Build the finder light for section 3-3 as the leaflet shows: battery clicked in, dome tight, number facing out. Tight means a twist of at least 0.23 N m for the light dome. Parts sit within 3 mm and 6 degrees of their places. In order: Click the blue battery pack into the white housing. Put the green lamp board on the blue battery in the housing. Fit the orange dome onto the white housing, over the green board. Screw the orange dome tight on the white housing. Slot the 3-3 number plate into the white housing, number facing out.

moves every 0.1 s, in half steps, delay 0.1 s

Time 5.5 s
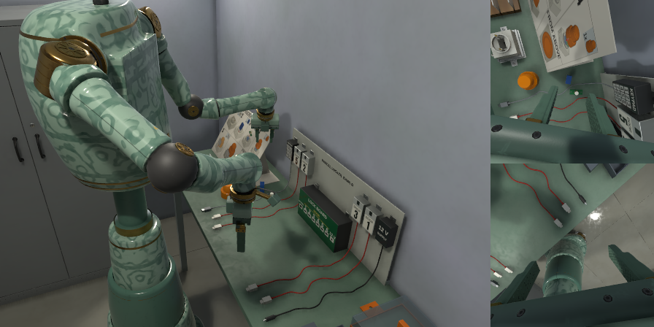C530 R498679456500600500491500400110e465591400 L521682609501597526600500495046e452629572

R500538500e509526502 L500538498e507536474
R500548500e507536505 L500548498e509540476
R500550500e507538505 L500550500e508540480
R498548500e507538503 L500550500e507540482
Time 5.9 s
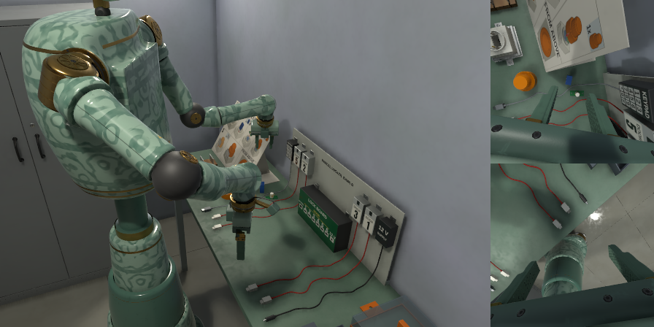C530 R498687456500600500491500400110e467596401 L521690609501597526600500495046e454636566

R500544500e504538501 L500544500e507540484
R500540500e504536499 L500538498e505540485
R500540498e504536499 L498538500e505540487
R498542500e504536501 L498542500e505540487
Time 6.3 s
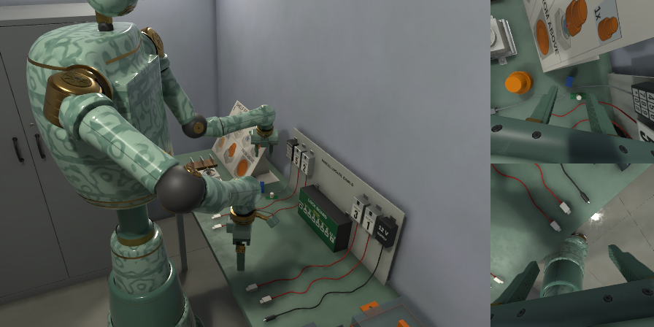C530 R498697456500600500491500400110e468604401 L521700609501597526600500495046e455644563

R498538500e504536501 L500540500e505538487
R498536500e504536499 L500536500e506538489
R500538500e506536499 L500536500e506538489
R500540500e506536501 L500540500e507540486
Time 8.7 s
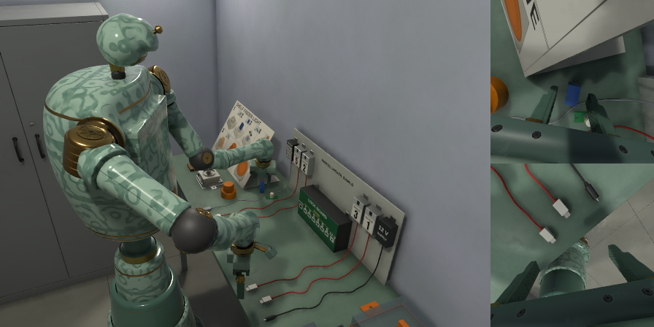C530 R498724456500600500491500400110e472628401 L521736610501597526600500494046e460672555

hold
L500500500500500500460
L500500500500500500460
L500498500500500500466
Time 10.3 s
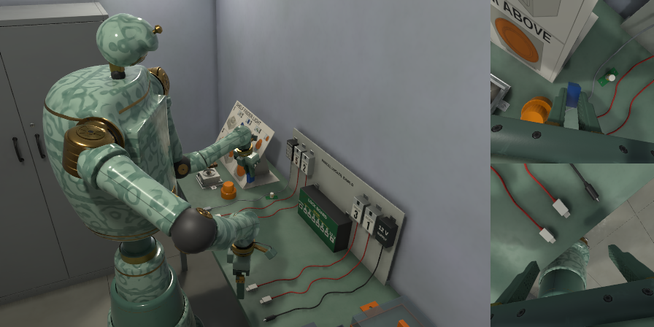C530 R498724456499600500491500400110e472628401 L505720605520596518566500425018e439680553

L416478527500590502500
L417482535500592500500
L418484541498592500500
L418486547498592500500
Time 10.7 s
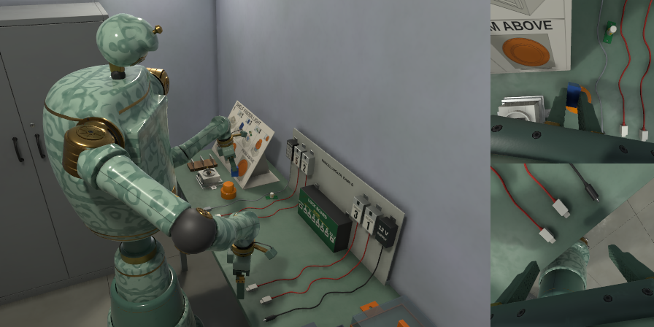C530 R498724456500600500491500400110e472628401 L486715611526597500497501400018e417682568

L421488553498590500500
L422492557500590500500e442472589
L426496558500588500500e455468579
L432500557500584500500e467470568
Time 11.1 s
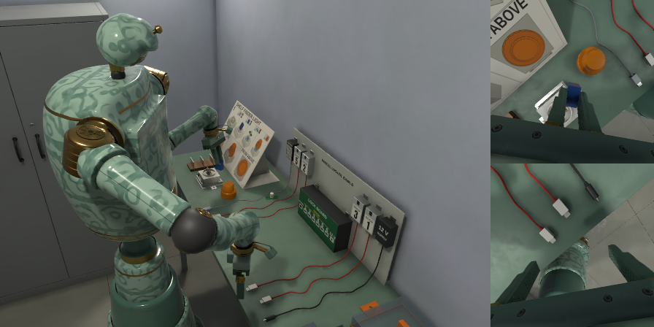C530 R498724456500600500491500400110e472628401 L469713622520597484436500423018e404677586

L446504548500570500500e481476549
L460510537500554500500e494486530
L474514524500538500500
L486516511500524500500
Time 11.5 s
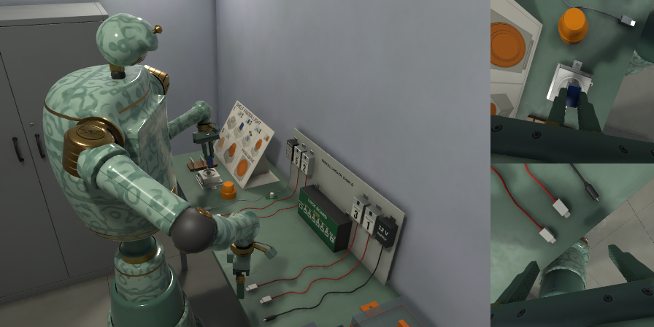C530 R498724456500600500491500400110e472628401 L460715630511597476410500456018e402674593

L495510503502512502500
L498502500
L500500500500500500500
hold
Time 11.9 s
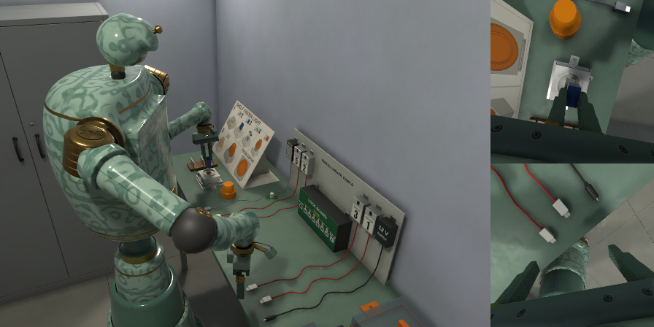C530 R498724456500600500491500400110e472628401 L459716630510597477408500461018e402674593

hold
L502510498502502498500
L504522497503502495500
L504534497
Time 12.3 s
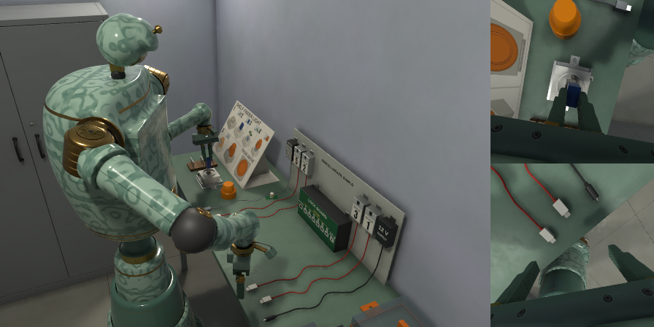C530 R498724456500600500491500400110e472628401 L460718630511597477408501462018e403674593

L502538498e518514476
L500534500e516510480
L500526500e510506488
L500520500e507504493
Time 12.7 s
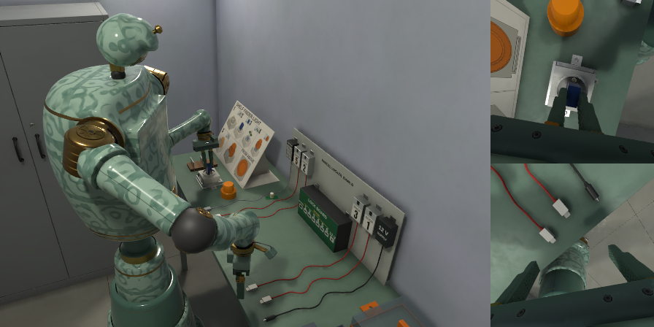C530 R498724456500600500491500400110e472628401 L460726630512597478408502462018e406677587

L500520498e507504493
L500520498
L498522500
L498528500
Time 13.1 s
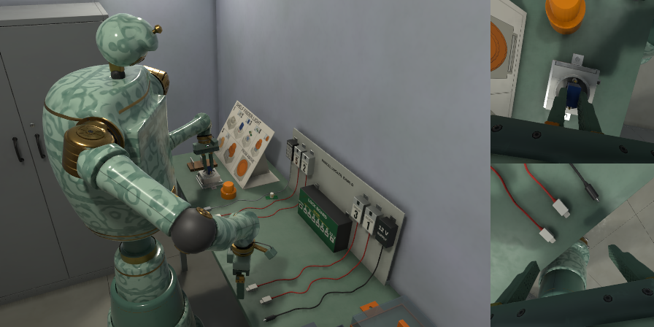C530 R498724455500600500491500400110e472628401 L460729630512597478408502462018e407677586

L500530500
L500534498
L500538498
L500530500
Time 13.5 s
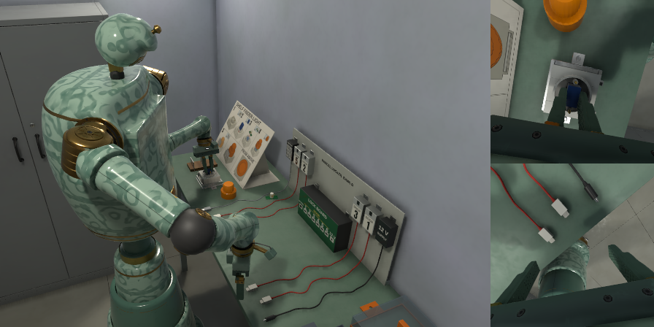C530 R498724455500600500491500400110e472628401 L460733630512597478408503462018e408678586

hold
L498512500
L500502500
L500500500
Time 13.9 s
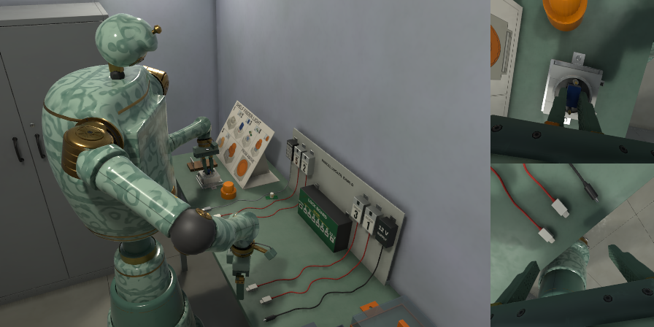C530 R498724456500600500491500400110e472628401 L460733630512597478408502462018e408678586

hold
hold
hold
L500500500500500502510
L500500498500500502509
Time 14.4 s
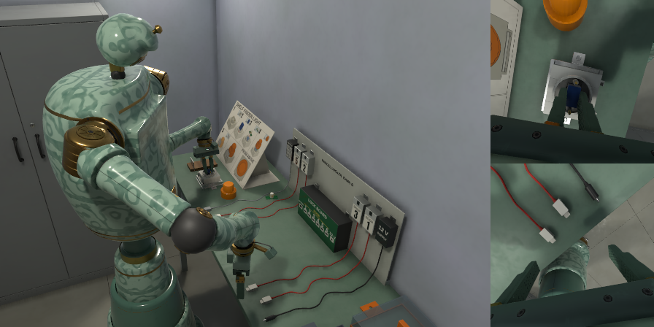C530 R498724456500600500491500400110e472628401 L460733630512597478408502462018e408678586

L500500500500500500500
Le505502495
L498496500
L498484498
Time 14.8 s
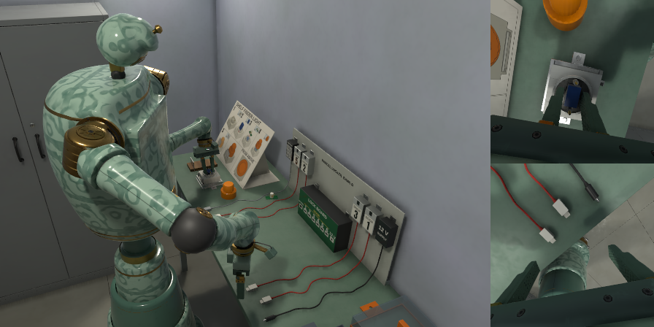C530 R498724456500600500491500400110e472628401 L460733630511597478408502462027e408678586

L500470498
L505460495500494502500
L516460487502488502500
L539470470505476503500e514510479
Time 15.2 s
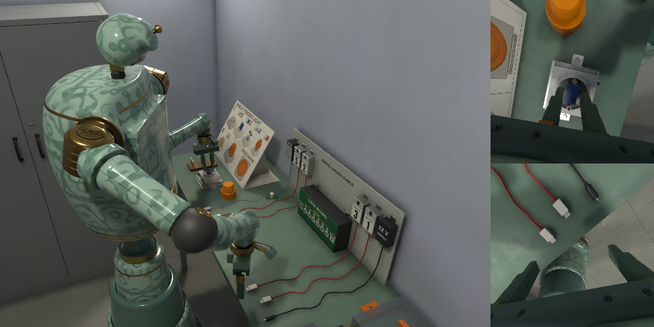C530 R498724456500600500491500400110e472628401 L460727630511597478408502460027e407678586

L563480449505462503500e533518461
L589488435507452505500e553520449
L606492428508444509500e570518443
L614498428508440509500e586512442
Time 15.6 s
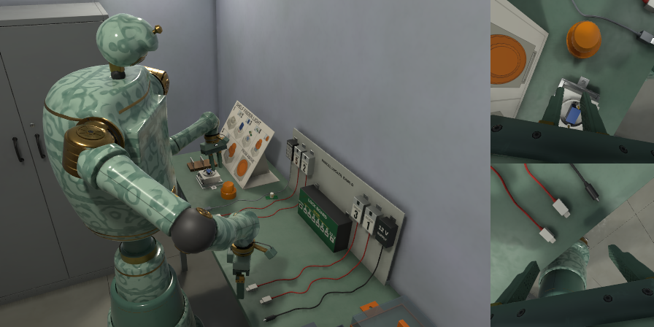C530 R498724456500600500491500400110e472628401 L473723620513598485421502439027e413680579

L615502434508440509500
L618506437506440511500
L621508443504440511500
L622512449504438511500
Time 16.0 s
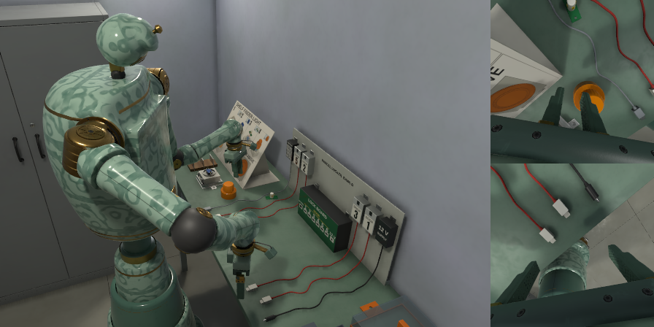C530 R498724456500600500491500400110e472628401 L501724606509600496459501409027e439680567

L620518455502440510500
L607526464502446510500
L589532476502454508500
L556532487501468504500
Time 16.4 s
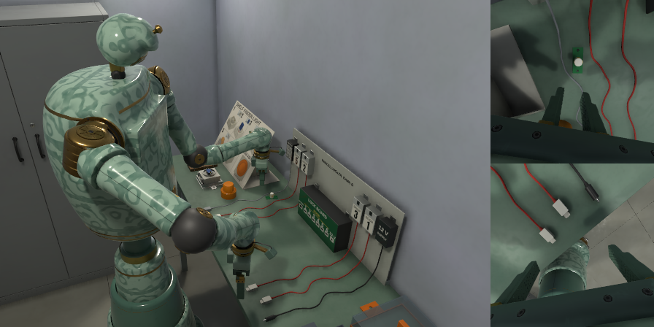C530 R498724456500600500491500400110e472628401 L523728598503600500496500400027e456674565

L527528494498480502500
L506518499498490500500
L500506502
hold
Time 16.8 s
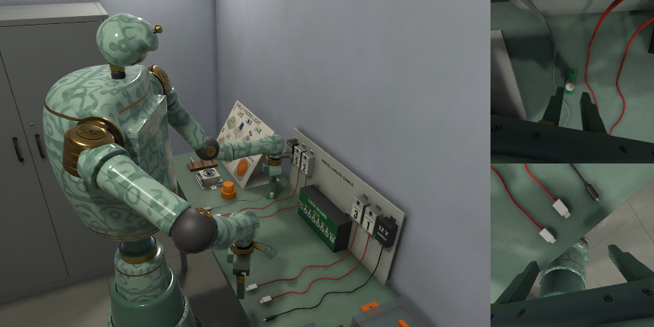C530 R498724456500600500491500400110e472628401 L531733596500600500513500401027e465669568

hold
hold
L498512502
L499524504
L499534506
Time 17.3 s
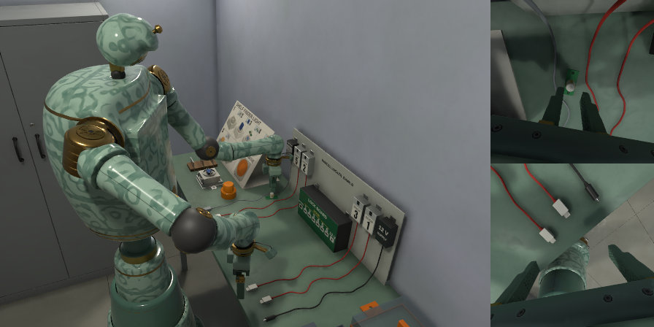C530 R498724456500600500491500400110e472628401 L531734597500600500513500401027e465669569

L501540504
L500536502
L500528500
L500514500
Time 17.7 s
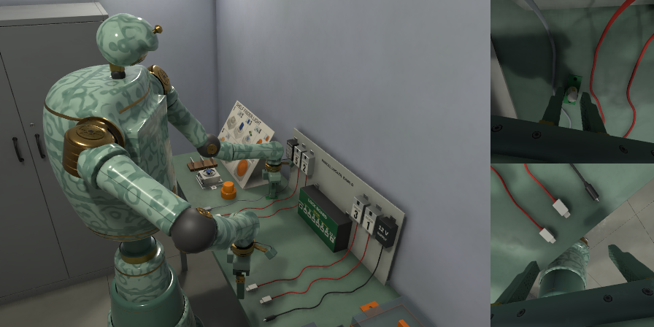C530 R498724456500600500491500400110e472628401 L531743597500600500513500401027e466667573

L500504500
hold
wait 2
L500500500500500500486
hold
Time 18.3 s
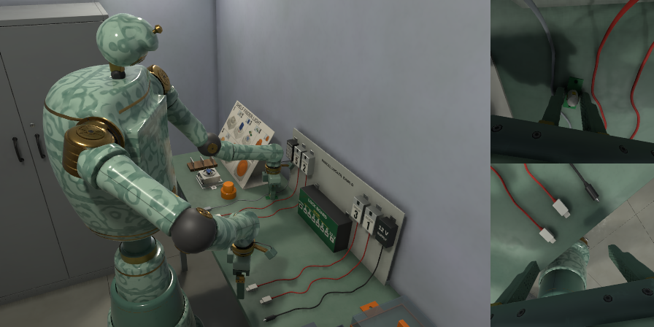C530 R498724456500600500491500400110e472628401 L531744597500600500513500401022e466667573

hold
hold
L498496500500500500497
L498484500500502500500
L496470499500508500500
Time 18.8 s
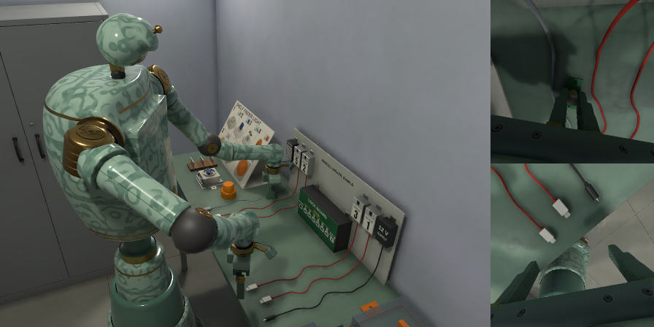C530 R498724456500600500491500400110e472628401 L531744598500600500513500401015e466668573

L483454497500524500500
L463442499500540500500
L433442510500556500500
L406446521500570500500
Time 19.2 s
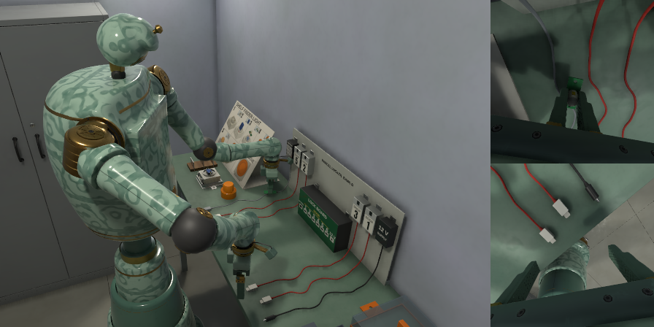C530 R498724456499600500491500400110e472628401 L528735597500600500497500400015e461671569

L389456537500576502500
L385464546500580502500
L384470554500580502500
L384474560500580502500e404516548
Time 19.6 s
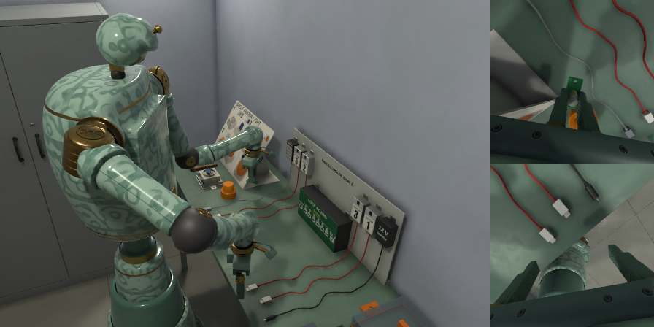C530 R498724456499600500491500400110e472628401 L503724604501600501441501419015e438680570

L387478566498578502500e402506559
L388482570498572502500e402496561
L390486571498546502500e409490547
L394492570e419488533
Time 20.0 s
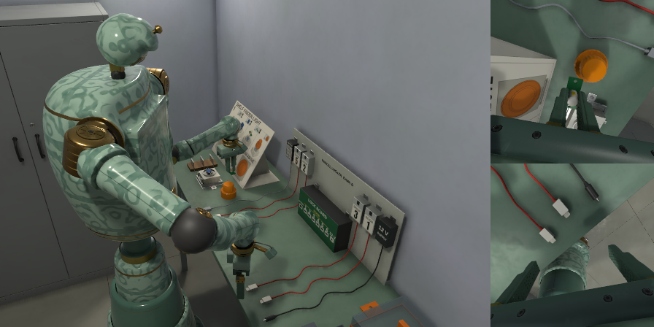C530 R498724456500600500491500400110e472628401 L483720615500600500410500456015e422681578

L409500563500502500500e435488523
L429506553e450488516
L454514536
L475518519
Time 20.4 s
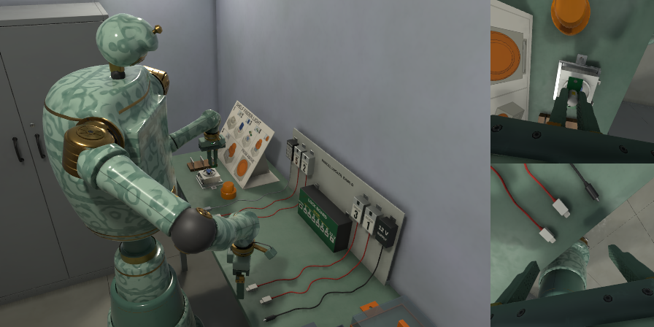C530 R498724456500600500491500400110e472628401 L463720628500600500407500463015e407678584

L489512508
hold
hold
hold
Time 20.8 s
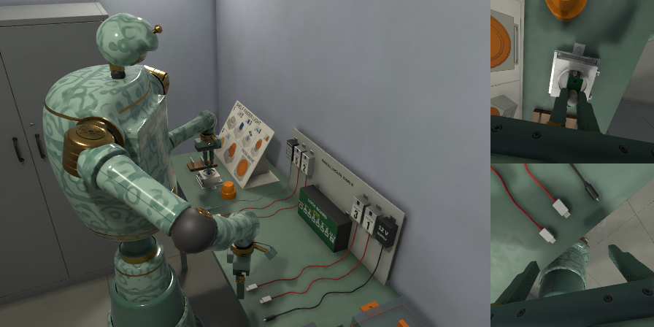C530 R498724456500600500491500400110e472628401 L460722631500600500407500463015e405678584

L500512498
L499522496
L499524496500498500500
L500520498
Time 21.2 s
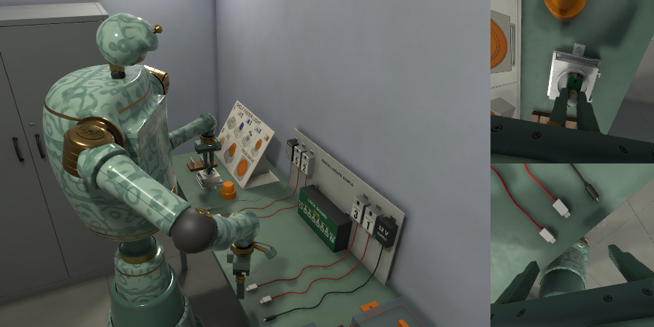C530 R498724456500600500491500400110e472628401 L460725630500600500407500463015e405678584

L500518500
L500516500
hold
hold
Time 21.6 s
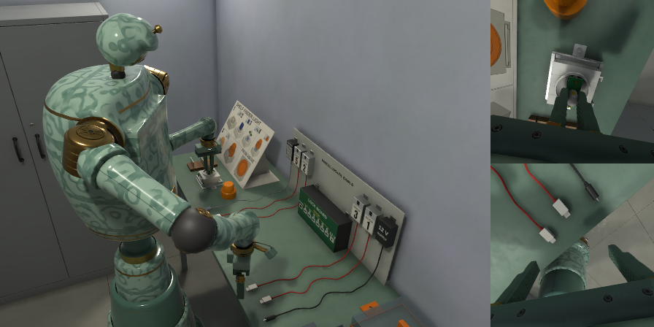C530 R498724456500600500491500400110e472628401 L460729630500600500407500462015e404678584

L500500500500500500540
L500500500500500500540
L500500500500500500540
L500500500500500500521
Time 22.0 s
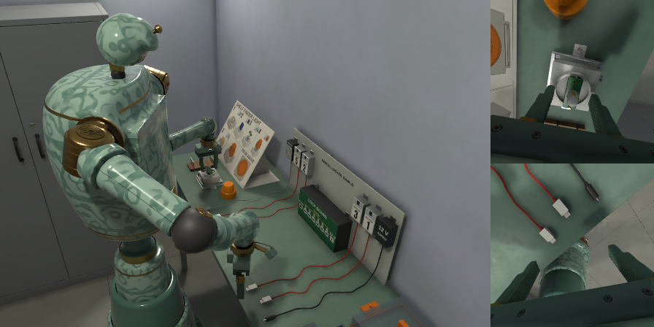C530 R498724456500600500491500400110e472628401 L460729630500600500407500462055e404678584

hold
hold
L500496500
L498484500
L500470498
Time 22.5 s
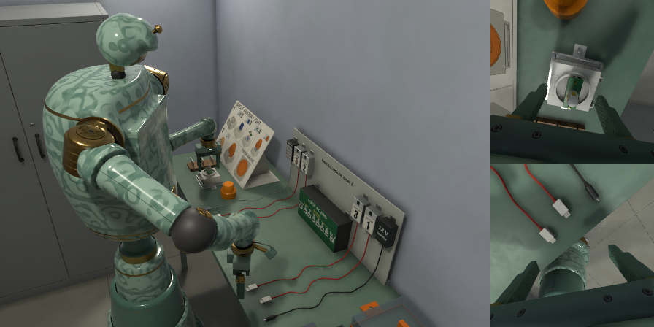C530 R498724456500600500491500400110e472628401 L460729630500600500407500462076e404678584

L503462495500492500500e511506492
L510460488500482500500
L525468464500462500500
L545478442500444502500
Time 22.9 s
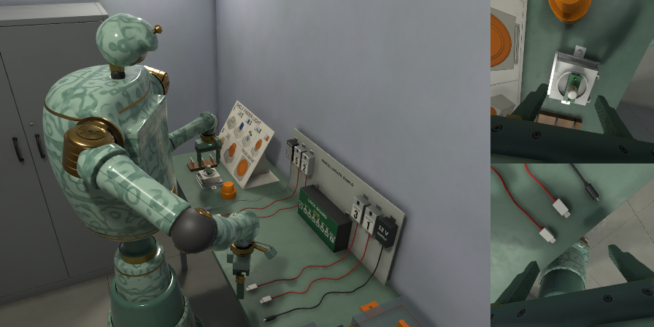C530 R498724456500600500491500400110e472628401 L461722629500600500410500457076e406679582

L563492418500428502500e575522418
L571504406500416500500
L571514406500416500500
L559520421500426500500e542500436
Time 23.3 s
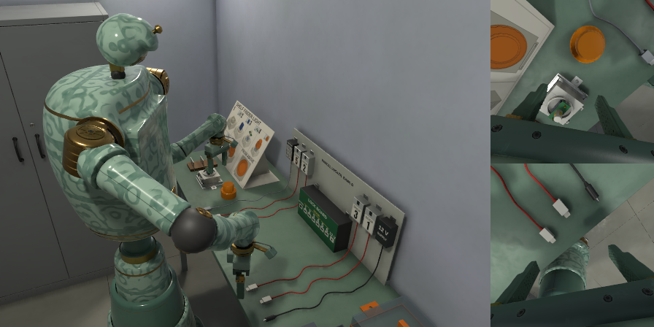C530 R498724456500600500491500400110e472628401 L473720614500600501442500419076e420683567

L540524445500448500500e513500473
L519522474500468500500e499500496
L506514491498484500500
hold
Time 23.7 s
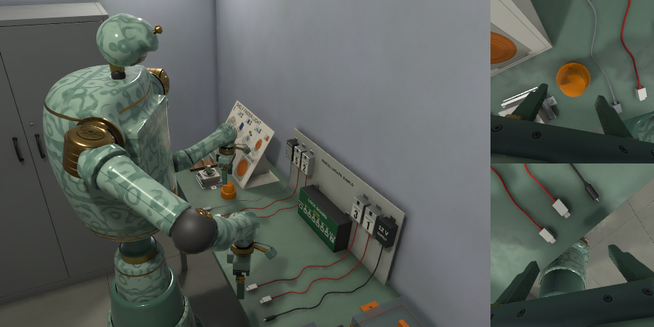C530 R498724456500600500491500400110e472628401 L482724602499600501479501402076e425683559

L500500498
hold
hold
hold
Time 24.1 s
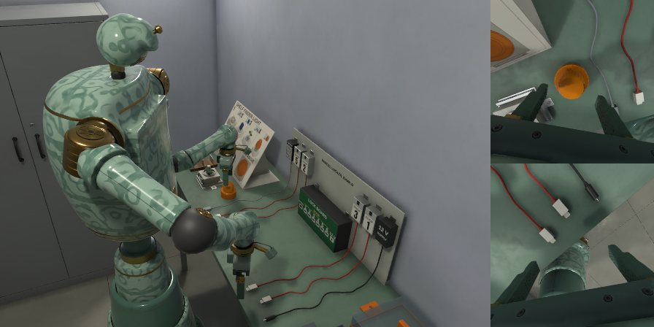C530 R498724456500600500491500400110e472628401 L483725601499600500481500402076e426683559

hold
hold
L498500500
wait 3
L500510502
L502524502
L502538502502500498500
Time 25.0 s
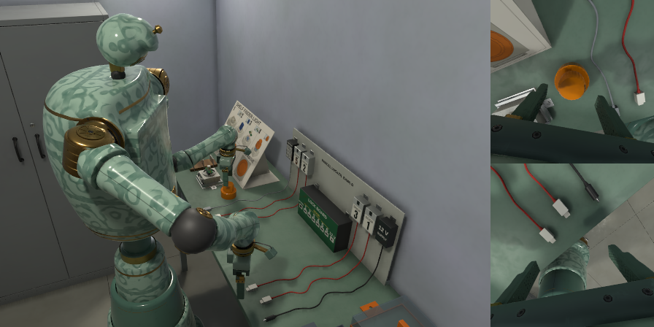C530 R498724456500600500491500400110e472628401 L483727602499600500481500402076e425683560

L500542502
L498538502
L498528500500500500500
L500516500
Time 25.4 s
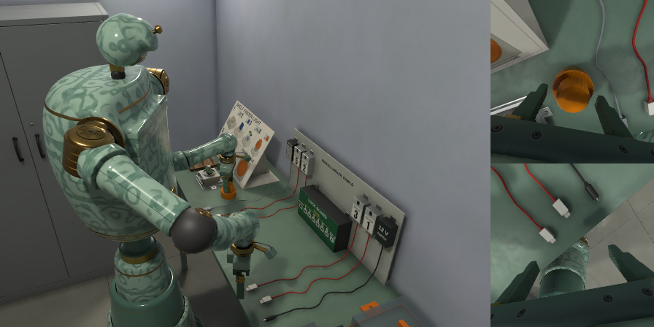C530 R498724456500600500491500400110e472628401 L483735602500600501481501402076e422683563

hold
hold
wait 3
L502498500
hold
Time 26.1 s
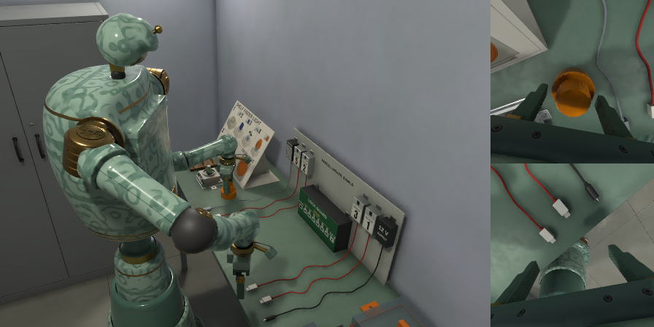C530 R498724456500600500491500400110e472628401 L483736602500600501481501402076e421683564

hold
hold
L500500500500500500468
hold
hold
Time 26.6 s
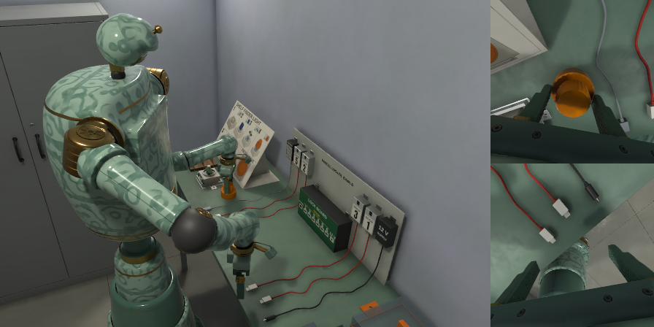C530 R498724456500600500491500400110e472628401 L483736602500600501481501402050e421683564

hold
L498490500500496500500
L498474500500492500495
L499452506500474500500
L498428519500448500500e549496461
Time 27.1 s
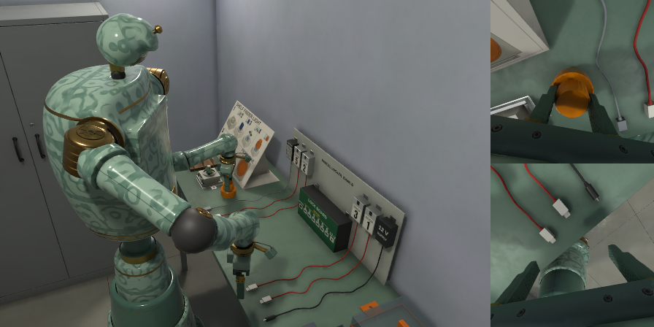C530 R498724456500600500491500400110e472628401 L483732602500600501486501401048e424683561

L494418540500426500500e572492463
L484416564500412502500e594484473
L467430580500408502500
L446444588500406502500
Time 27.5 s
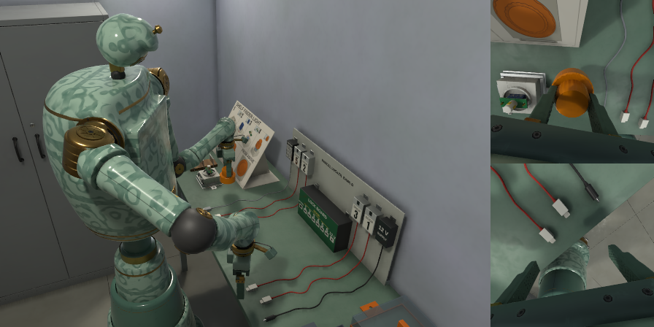C530 R498724456500600500491500400110e472628401 L481716612501600500539500408048e441680555

L428460586500424502500
L417476574500460502500
L425492554500488502500
L445506531
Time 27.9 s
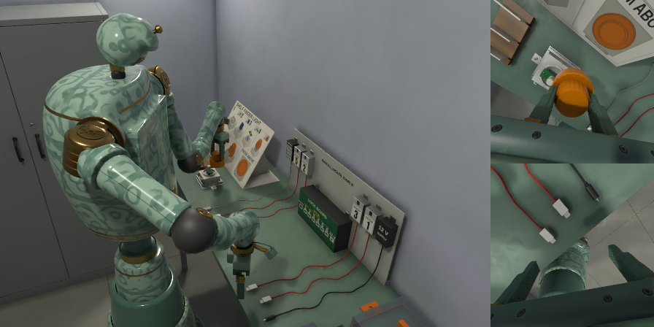C530 R498724456500600500491500400110e472628401 L466709628501600501574500433048e449678562

L470510514
L489506504
Le488504502
hold
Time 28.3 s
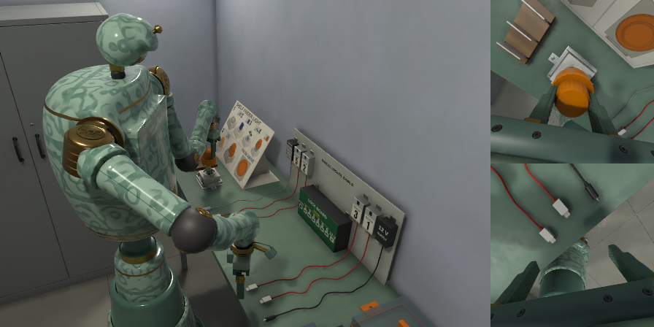C530 R498724456500600500491500400110e472628401 L460710631500600501574500433048e446679563

hold
hold
L500512498500498500500
L498528498
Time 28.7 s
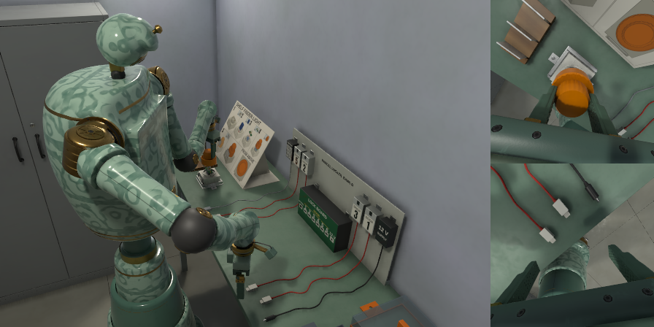C530 R498724456500600500491500400110e472628401 L460710631500600501574500433048e445679563

L498542500498498498500
L498548500
L498540500
L498526498
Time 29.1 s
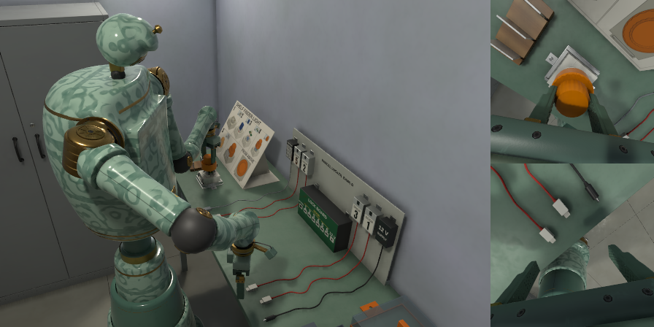C530 R498724456500600500491500400110e472628401 L460719631500600499575500434048e436681564

L500516498
L500514500
hold
hold
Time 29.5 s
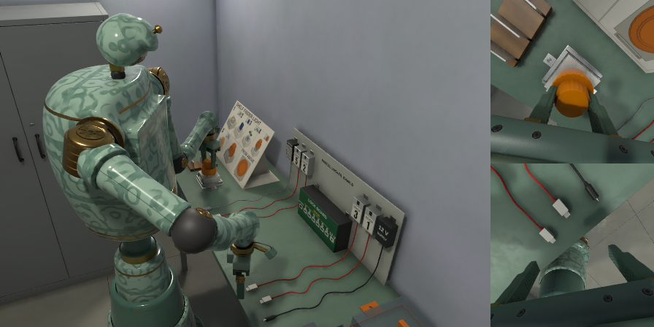C530 R498724456500600500491500400110e472628401 L460723630500600500575499434048e433682564

L500500500
hold
L500500500500508500500
L500500500500548500500
